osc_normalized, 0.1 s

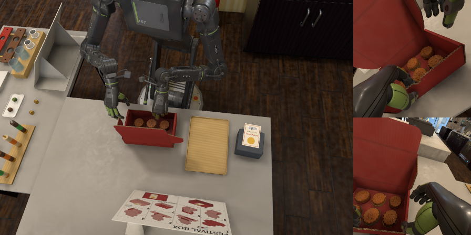R 459 -41 923, 2 35 -93, 100 -6 0, 57, tips 15 11 124, 21 83 125, 4 83 126, -12 83 121, -27 85 109. L 391 97 826, 3 -2 -100, -99 -11 -3, 0, tips 16 -40 123, 23 -52 124, 8 -51 123, -10 -43 55, -22 -42 51. Base. Camera 917 401 2011, -41 -16 -90, -29 96 -4

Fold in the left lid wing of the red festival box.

[0.007, -0.001, -0.004, 0.000, 0.000, 0.000, -0.19, 0.000, 0.000, 0.000, 0.000, 0.000, 0.000, 0.000, 0.000, 0.000, 0.000, 0.000, 0.000, 0.000, 0.000, 0.000, 0.007, -0.002, -0.004, 0.000, 0.000, 0.000, 1.00, 0.000, 0.007, 0.000, 0.000, -0.020, 0.000, 0.005, -0.019, 0.000, 0.000, 0.000, 0.000, 0.000, 0.000, 0.000, 0.000, 0.000, 0.000]
